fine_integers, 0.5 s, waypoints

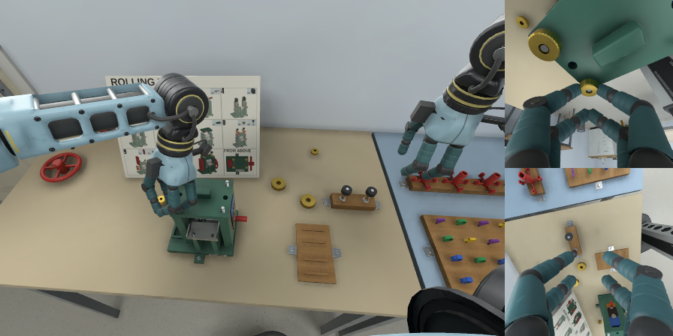R 332 -401 1129, 1 0 -100, -86 50 0, 36, tips 19 -26 131, 19 26 131, -19 26 131, -19 -26 131. L 411 71 1052, -25 35 -90, -82 -58 0, 16, tips 18 16 129, 19 -16 130, -19 -4 126, -19 5 126. Base. Camera 127 -23 1487, 60 -17 -78, -28 -96 0
33153,-40099,112894,-15630,27162,-5,3551,1850,-2605,13135,1857,2565,13123,-1857,2589,13120,-1857,-2600,13116,41122,7097,105154,-25613,13245,5735,1563,1828,1613,12925,1857,-1570,13003,-1857,-436,12640,-1857,474,12633,0,0,0

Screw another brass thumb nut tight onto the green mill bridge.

33135,-40070,112898,-15625,27155,-22,3557,1851,-2613,13133,1857,2581,13121,-1857,2567,13121,-1857,-2619,13114,42838,6982,105203,-11017,24822,2480,74,1832,-1609,10941,1857,3023,9112,-1857,3016,9485,-1857,-2970,9466,-2,-4,-1
